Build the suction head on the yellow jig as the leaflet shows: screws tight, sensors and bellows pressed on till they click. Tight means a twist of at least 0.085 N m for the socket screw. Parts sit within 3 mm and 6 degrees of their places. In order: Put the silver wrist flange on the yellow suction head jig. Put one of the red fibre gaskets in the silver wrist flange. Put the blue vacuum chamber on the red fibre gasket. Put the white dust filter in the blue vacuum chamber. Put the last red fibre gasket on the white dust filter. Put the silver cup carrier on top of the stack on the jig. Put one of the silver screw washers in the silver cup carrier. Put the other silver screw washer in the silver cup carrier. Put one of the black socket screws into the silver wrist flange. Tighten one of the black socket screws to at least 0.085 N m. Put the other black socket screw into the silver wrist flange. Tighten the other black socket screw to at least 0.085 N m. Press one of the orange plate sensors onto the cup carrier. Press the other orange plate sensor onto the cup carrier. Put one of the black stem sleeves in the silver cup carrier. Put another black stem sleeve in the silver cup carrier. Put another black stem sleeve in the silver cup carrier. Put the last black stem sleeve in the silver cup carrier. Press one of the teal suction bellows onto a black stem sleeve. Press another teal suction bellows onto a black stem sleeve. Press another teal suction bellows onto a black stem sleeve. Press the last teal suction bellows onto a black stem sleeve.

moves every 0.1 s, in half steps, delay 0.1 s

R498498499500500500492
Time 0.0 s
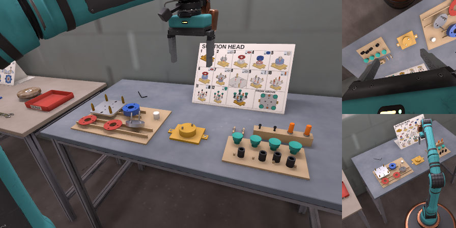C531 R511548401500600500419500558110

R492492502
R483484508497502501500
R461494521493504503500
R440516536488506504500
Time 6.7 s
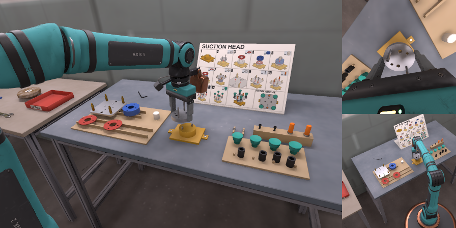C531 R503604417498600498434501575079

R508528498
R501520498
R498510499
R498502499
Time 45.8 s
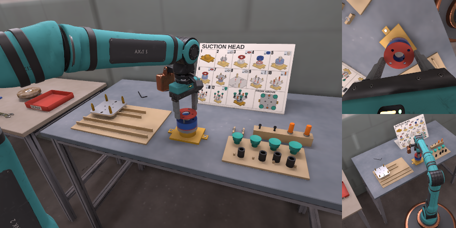C531 R506600417500600500424500435079

R501516498
R498518499
R498518499
hold
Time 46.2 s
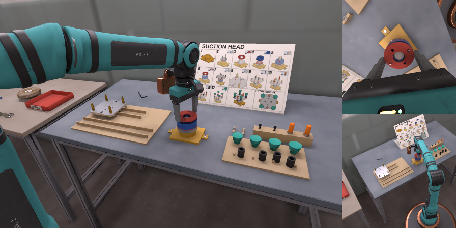C531 R507604417500600500424500435079

hold
hold
R497498501500500500515
hold
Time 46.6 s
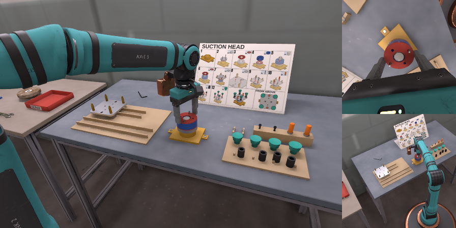C531 R506605417500600500424500435079

hold
hold
R498494499
R496478500
R486460503
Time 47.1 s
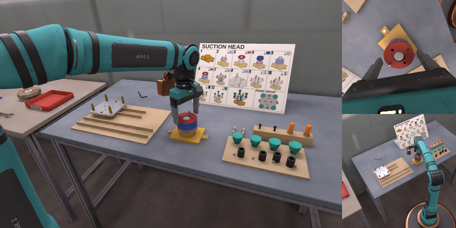C531 R506605417500600500424500435094

R460448515501504498500
R430446530501506498500
R391454548500510500500
R362462560500510500500
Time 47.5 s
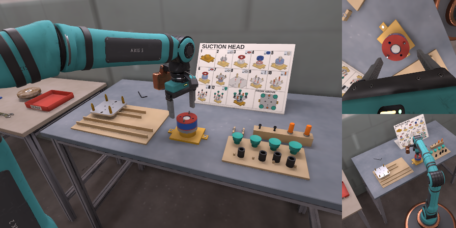C531 R501598419500600500423501436094

R345472569502512501500
R338482572502514501500
R337488571501514503500
R336492573501514503500
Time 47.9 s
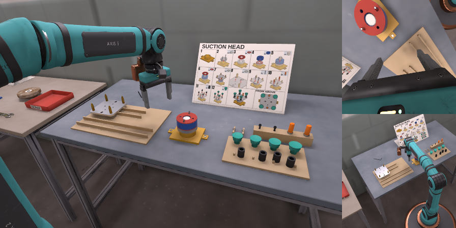C531 R477593430501600500419501441094

R336496573501512503500
R336498573502514501500
R336502573502514501500
R336502573502514501500
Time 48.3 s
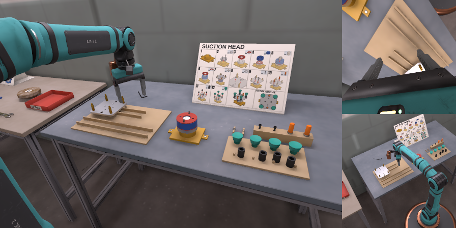C531 R449592443501600500415501448094

R336504573501512503500
R338506572501512503500
R341510571501514503500
R349512566501514503500
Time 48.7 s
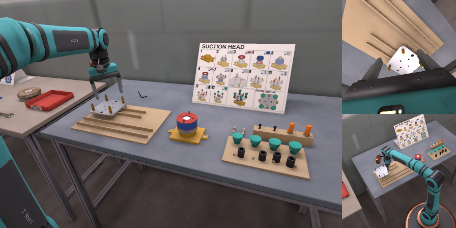C531 R422593456501600500411501455094

R372520555501510503500
R404524542501508503500
R446530523
R476532509502502501500
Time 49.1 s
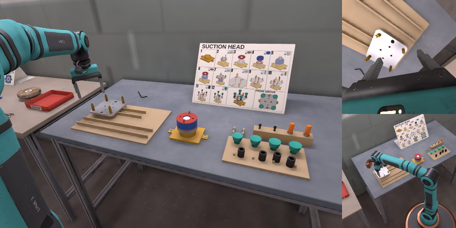C531 R399596466501600499408500461094

R494528501
R498518499
R501508498
hold
